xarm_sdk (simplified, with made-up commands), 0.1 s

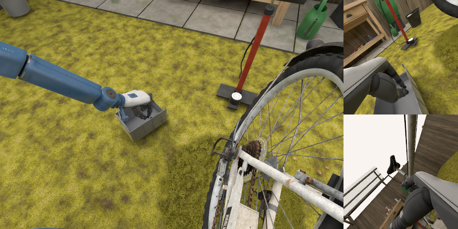R 473 -110 777, 25 93 28, 90 -33 28, 136, tips 21 -16 175, 30 149 177, 6 149 178, -18 150 173, -40 147 146. L 626 643 115, 14 -3 -99, -93 -36 -12, 0, tips 21 -53 177, 23 -79 178, 9 -62 94, -14 -59 84, -31 -58 76. Camera 544 34 976, 20 54 -82, 93 -37 -2
right.set_servo_cartesian([473.1, -109.8, 777.4, 45.1, -66.3, -152.7])
right.set_gripper_position(850)
right.move_thumb(21.3, -15.5, 175.3)
right.move_index(29.9, 148.5, 177.0)
right.move_middle(5.7, 149.2, 177.9)
right.move_ring(-17.8, 149.7, 172.7)
right.move_little(-39.8, 147.1, 145.8)
left.set_servo_cartesian([626.0, 643.3, 115.4, -173.1, -4.6, -69.3])
left.set_gripper_position(0)
left.move_thumb(21.0, -52.6, 177.0)
left.move_index(22.9, -79.0, 177.8)
left.move_middle(8.8, -62.5, 93.9)
left.move_ring(-14.4, -59.1, 84.0)
left.move_little(-30.8, -58.3, 76.1)

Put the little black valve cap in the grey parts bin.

right.set_servo_cartesian([473.1, -109.9, 777.1, 45.0, -66.3, -152.6])
right.move_thumb(21.2, -15.5, 175.3)
right.move_index(29.9, 148.4, 177.0)
right.move_middle(5.6, 149.1, 178.0)
left.set_servo_cartesian([626.3, 643.9, 78.9, -176.2, -4.5, -69.3])
left.move_thumb(21.3, -57.3, 175.8)
left.move_index(23.8, -75.5, 177.1)
left.move_middle(8.7, -62.4, 93.6)
left.move_ring(-14.7, -59.6, 83.9)
left.move_little(-30.2, -58.2, 75.9)
